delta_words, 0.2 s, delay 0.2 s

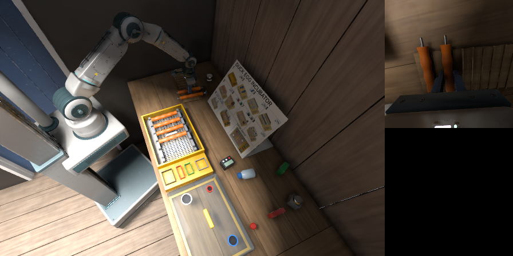R -19 854 861, 0 100 0, -28 0 96, 22. Base. Camera 881, 0 83 55, 100 0 0

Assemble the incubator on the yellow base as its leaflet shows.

R left 5 up 60 near 34 ccw 1 close 9 B500500500
